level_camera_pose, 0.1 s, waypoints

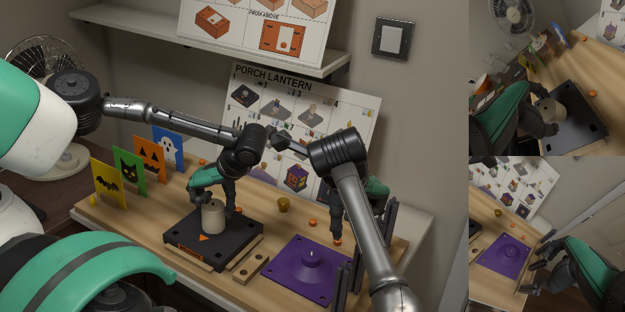R 188 511 621, -1 100 0, 64 1 77, 40, tips 15 19 124, 24 74 125, 6 74 125, -10 40 66, -22 39 60. L -45 615 807, 1 100 0, 82 -1 -57, 57, tips 15 -11 124, 24 -82 125, 7 -83 126, -10 -40 66, -22 -39 60. Base. Camera 1556, 0 52 86, 100 0 0
R547628405499600500564501577040t500500500i500500500m500500500r500500500l500500500 L489654452501600500582499443057t500500500i500500500m500500500r500500500l500500500 B500500500

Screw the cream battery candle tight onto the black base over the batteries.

R547628405499600500563501578039 L488654452500600500592499461057m500499500l501499500
